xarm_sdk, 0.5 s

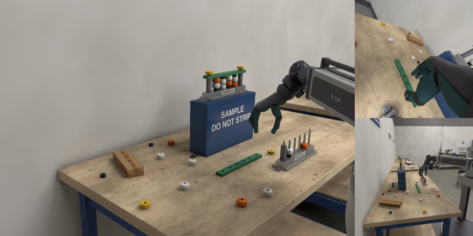R 405 -381 157, 0 -1 -100, 97 22 0, 44, tips 15 18 122, 21 77 123, 4 77 123, -12 77 119, -28 79 107. Base. Camera 209 807 526, 39 -88 -27, -91 -41 0
arm.set_servo_cartesian([404.6, -380.7, 157.0, -179.7, 0.3, 102.9])
arm.set_gripper_position(399)
arm.move_thumb(15.0, 18.3, 122.1)
arm.move_index(20.8, 76.9, 123.4)
arm.move_middle(3.9, 77.2, 123.3)
arm.move_ring(-12.4, 77.1, 119.2)
arm.move_little(-27.7, 78.8, 107.0)
base.move(0.0, 0.0, 0.0)

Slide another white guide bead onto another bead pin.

arm.set_servo_cartesian([490.4, -302.8, 121.0, -179.9, 0.2, 110.2])
arm.set_gripper_position(398)
arm.move_thumb(15.1, 18.1, 122.1)
arm.move_index(20.8, 77.1, 123.5)
arm.move_middle(3.9, 77.3, 123.3)
arm.move_ring(-12.4, 77.3, 119.3)
arm.move_little(-27.6, 78.3, 107.4)
base.move(0.0, -0.2, 0.0)
